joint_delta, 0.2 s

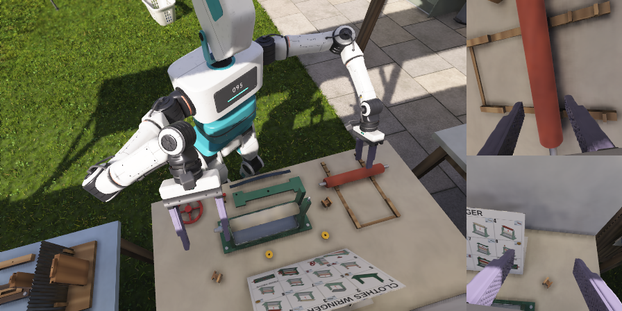R joints 102 67 -63 114 -109 112 66, 482 -402 453, 53 -31 -79, -50 -86 0, 89. L joints 95 55 -121 83 -83 38 -91, 592 331 96, 38 -20 -90, -80 42 -43, 61. Torso joints 390. Base. Camera 656 -399 1017, -46 30 -84, 66 75 -9

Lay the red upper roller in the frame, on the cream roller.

L502500498503496499505500 B500500500
